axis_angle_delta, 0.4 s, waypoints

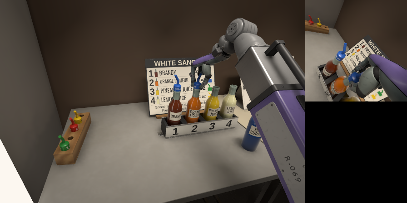R 599 210 229, 0 -1 -100, 71 71 0, 22, tips 15 29 122, 24 65 123, 6 65 123, -8 28 64, -17 31 56. Base. Camera -30 328 466, 88 9 -46, 11 -99 3

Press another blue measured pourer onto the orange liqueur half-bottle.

position: 0.0 0.0 -0.4; rotation: 0.37 -0.03 -0.93 0.7; gripper: 2.6; thumb: 0.0 -0.3 0.0; index: 0.0 0.2 0.0; middle: 0.0 0.2 0.0; ring: 0.0 0.1 0.0; little: 0.1 0.0 0.1
base: -0.1 0.1 0.0
